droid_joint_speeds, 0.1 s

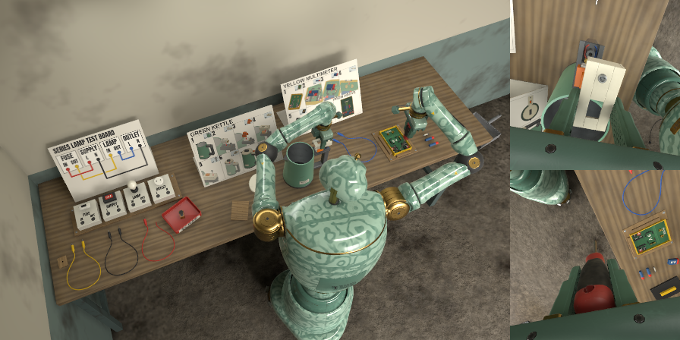R joints 168 69 -122 106 -125 156 -118, 351 -390 418, 0 0 -100, 100 -2 0, 32. L joints 99 -4 -71 73 140 -140 -129, 469 -69 260, -2 0 -100, -98 -18 2, 38. Torso joints 308. Base. Camera -588 352 1862, 52 -6 -85, -17 -99 -3

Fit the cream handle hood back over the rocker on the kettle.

[0.00, 0.01, -0.01, -0.01, -0.01, 0.00, -0.01, 1.00, -0.04, -0.14, 0.07, -0.32, -0.16, -0.02, -0.20, 1.00, 0.000, 0.000, 0.000, 0.00]
